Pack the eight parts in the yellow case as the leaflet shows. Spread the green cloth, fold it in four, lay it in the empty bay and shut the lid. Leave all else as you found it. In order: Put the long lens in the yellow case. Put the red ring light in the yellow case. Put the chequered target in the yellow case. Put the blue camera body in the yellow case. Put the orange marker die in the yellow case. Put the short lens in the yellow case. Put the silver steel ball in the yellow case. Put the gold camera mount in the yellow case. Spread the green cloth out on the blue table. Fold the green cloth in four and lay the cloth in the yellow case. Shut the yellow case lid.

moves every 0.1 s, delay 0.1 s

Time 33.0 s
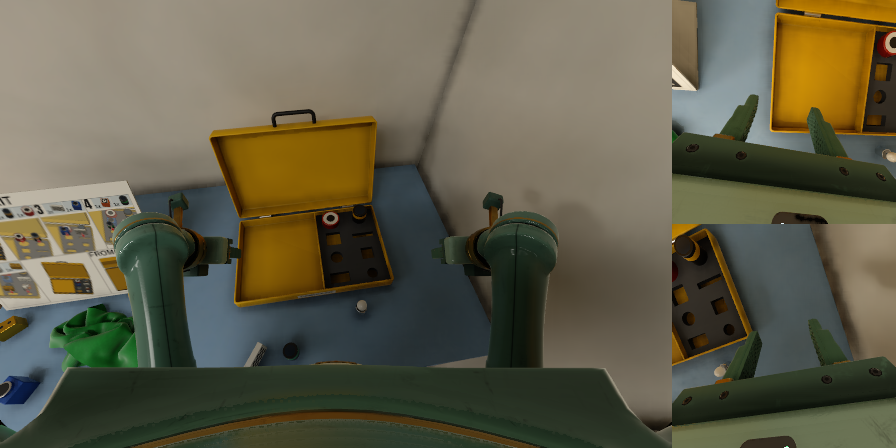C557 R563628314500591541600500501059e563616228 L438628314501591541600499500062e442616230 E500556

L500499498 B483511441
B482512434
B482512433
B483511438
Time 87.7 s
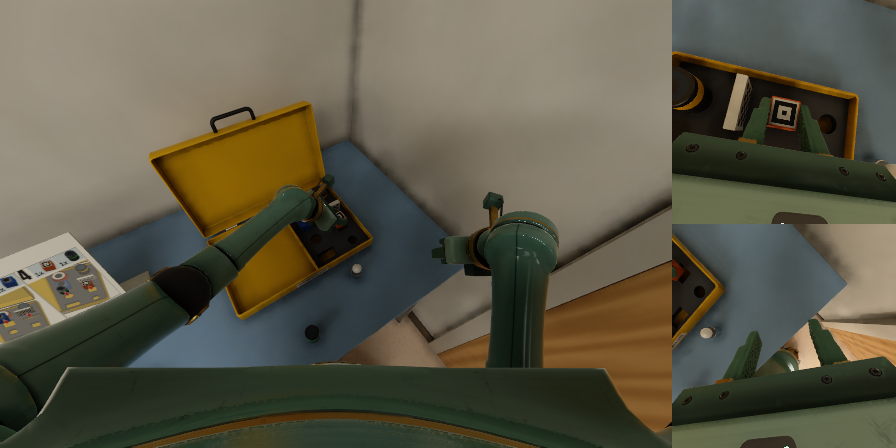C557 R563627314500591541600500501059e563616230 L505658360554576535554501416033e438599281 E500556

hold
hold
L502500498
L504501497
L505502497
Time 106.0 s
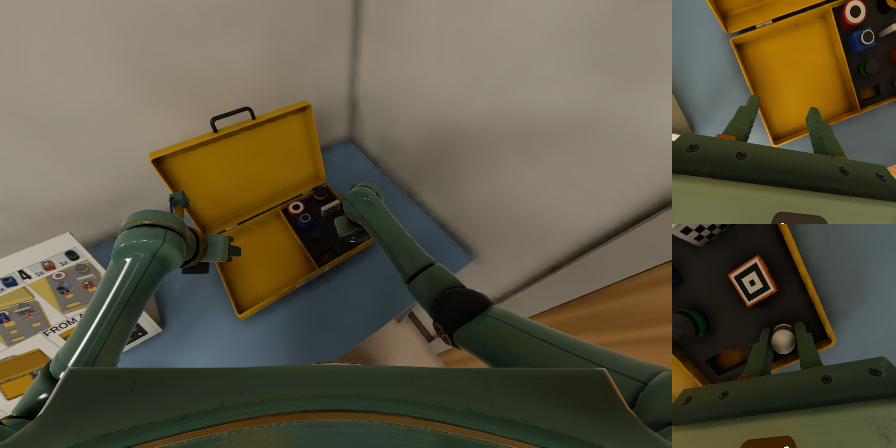C557 R512665346495598517596500529027e550604273 L438627314500591541600500500059e403607235 E500556

hold
hold
hold
R500500499500500500510 L490501491500497500503
R500498499500500500509 L477504481499493499500
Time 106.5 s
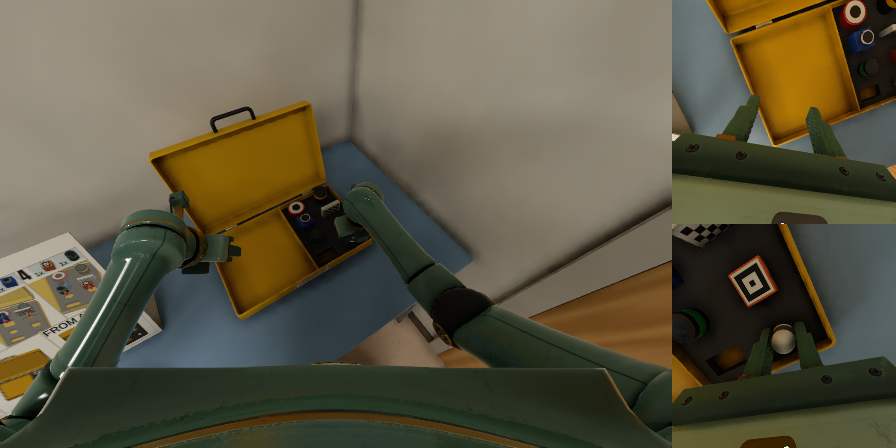C557 R512665346495598517596500529027e550604273 L438627314500591541600500500059e403608236 E500556

R500487499 L464506471498490498500
R502473499 L456508465497488498500
R508464495501501500500 L452509461497486499500e483477446
R516461489502503500507 L450509459498485499503e491475444
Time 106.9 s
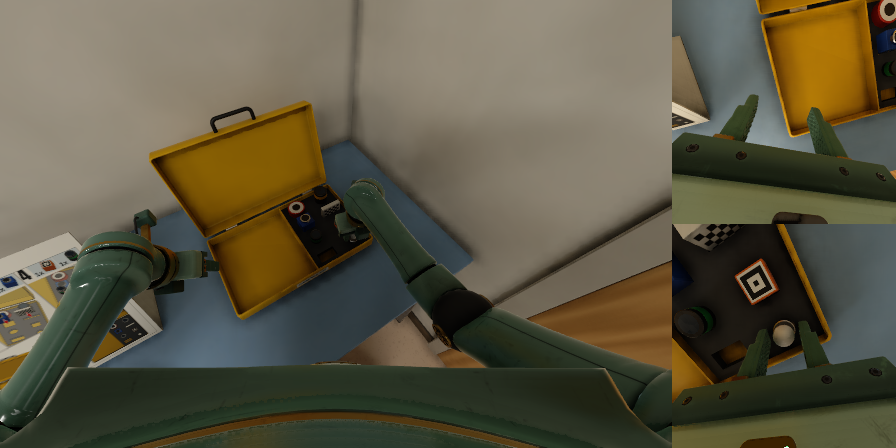C557 R513659346495598517596500529036e550604272 L424630304497592539599497513062e395602221 E500556

R531465481504505500500 L449509458498485499500e497475445
R543471473506507501512 L449510458497485499500e503476449
R550476469507509501500 L449510459497485499500e509477455
R552477468507509500505 L448509459497485499503e512479460
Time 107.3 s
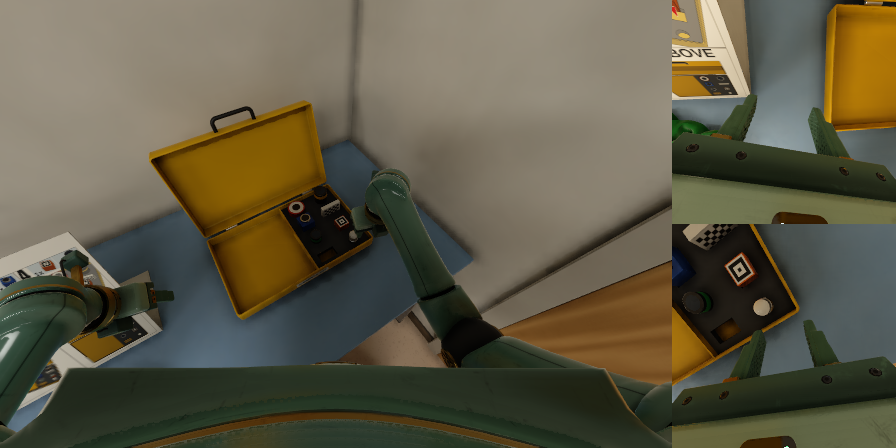C557 R524644338495597523597500523048e554611261 L403634286492594534594496535065e393591197 E500556

R553478468507509500500 L448510458497485498500e514482466
R552478468507509500505 L448510458497484498500
R550478469506509500500 L448510458497484499500
R547480471506508501500 L448510458497485499503e518500486
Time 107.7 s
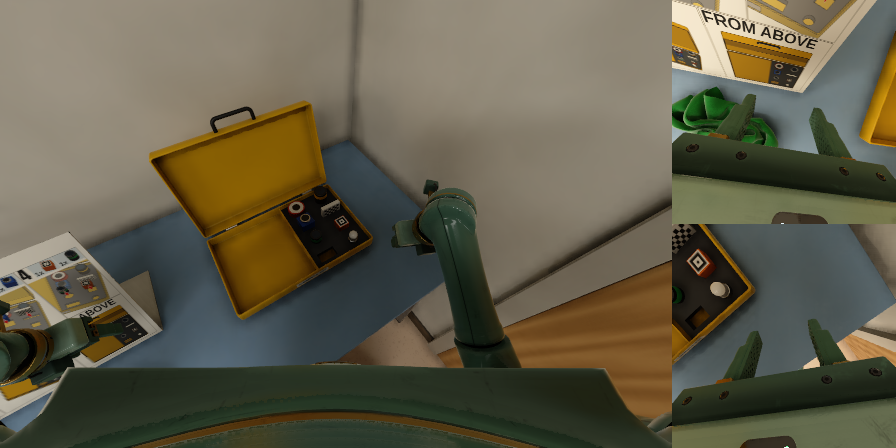C556 R549633323498593536600499509058e565616239 L378639267487595527582495557068e399581180 E500556

R538484477505507500500 L449510458497485499500e517505492
R527489484503505500500 L450510458496484499500e510504497
R514494492 L449510458496484499500e507508503
R505498498500501500503 L449511458497485498503e501508506
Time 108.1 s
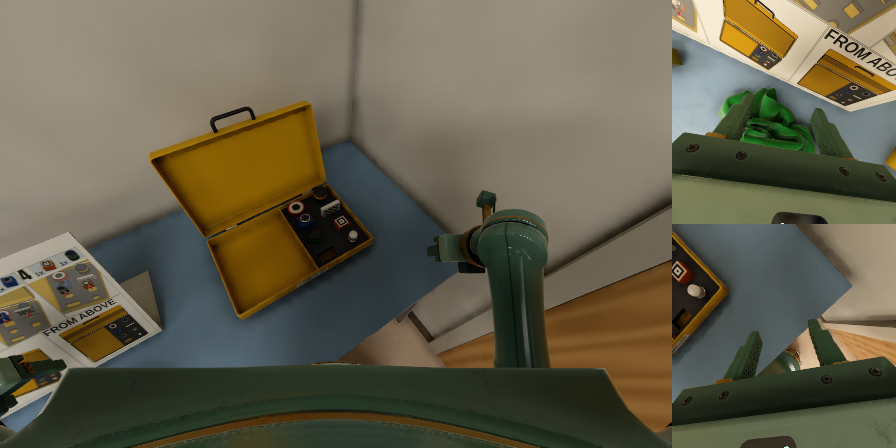C556 R563627315500591542600500500058e570616230 L356643249484597519567496574071e404583179 E500556

L450511458497485498500e493502506
R500500500 L450510459497485499500e486498508
L452509461497485499500e483498511
L456509463497486499500
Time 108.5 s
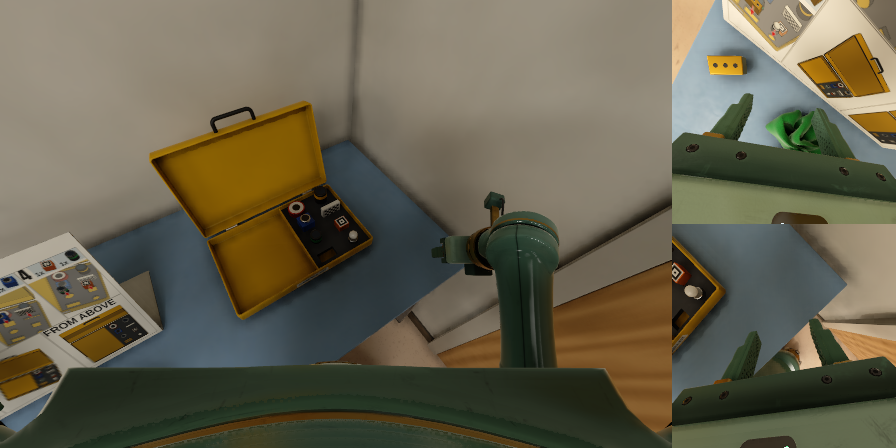C557 R563627314500591542600500500061e570616230 L337647233484598513552497585074e401583181 E500556

L465507471497489499500
L476505480498493500503
L488503490499496500500
L497501496
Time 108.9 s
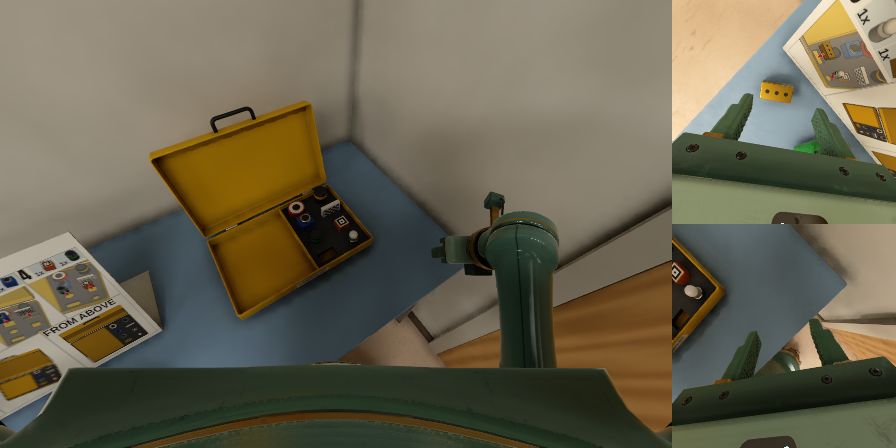C557 R563627314500591542600500500061e570616230 L322649221484598507538499593076e394582185 E500556

L500500500
hold
hold
hold
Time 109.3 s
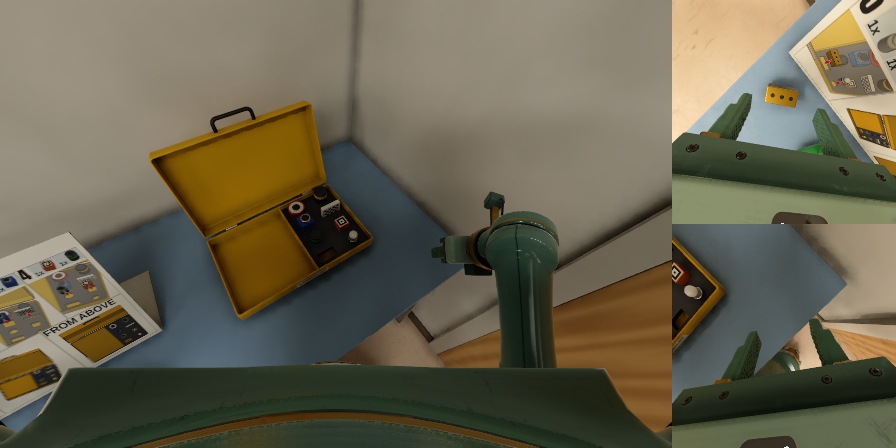C557 R563627314500591542600500500061e570616230 L321650220484598507536500593077e393582186 E500556

hold
hold
hold
R501501500
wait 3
L500511499499498500500
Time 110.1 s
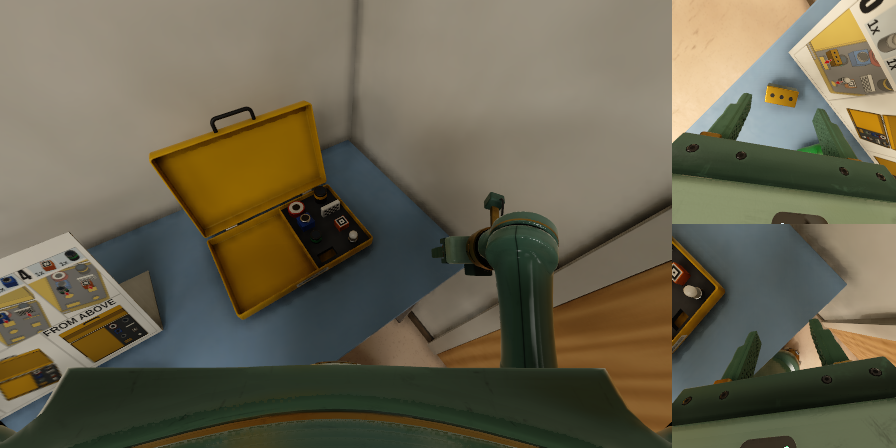C556 R563628314500591542600500500061e571616230 L321650220484598507536500593077e393582186 E500556

L500522498499497500500
L500528499500497500500
L500528499500497501500
L500525499500498501500
